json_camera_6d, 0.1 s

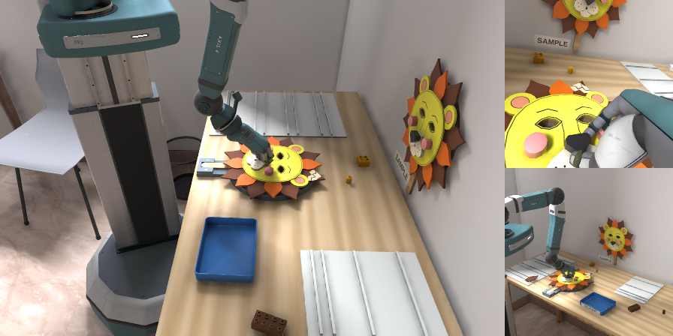R 30 -29 1064, 23 51 83, 76 44 -48, 10, tips 17 30 123, 15 67 125, 6 45 63. Base. Camera 695, 0 -78 -62
{"arm": {"position": [0.030, -0.029, 1.064], "rotation": [0.609, -0.741, 0.282, 0.759, 0.440, -0.481], "gripper": 0.010, "thumb": [0.017, 0.030, 0.123], "index": [0.015, 0.067, 0.125], "middle": [0.006, 0.045, 0.063]}, "base": [0.000, 0.000, 0.000]}

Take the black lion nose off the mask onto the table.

{"arm": {"position": [0.030, -0.027, 1.064], "rotation": [0.586, -0.765, 0.269, 0.760, 0.403, -0.510], "gripper": 0.000, "thumb": [0.022, 0.078, 0.094], "index": [0.026, 0.017, 0.092], "middle": [0.006, 0.044, 0.063]}, "base": [0.000, 0.000, 0.000]}
